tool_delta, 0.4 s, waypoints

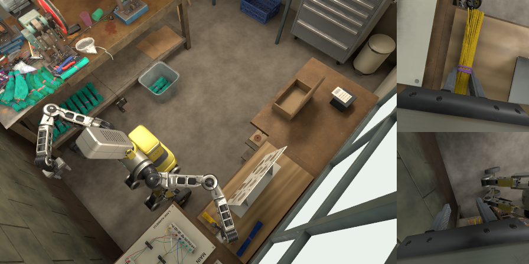R -854 1476 440, 0 100 0, 70 -1 71, 60. L 42 1666 144, -25 94 24, 70 0 72, 27. Base. Camera 1697, -4 91 42, 100 5 0

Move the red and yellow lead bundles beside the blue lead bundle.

R500500500 L500500487500500500490 B500500500
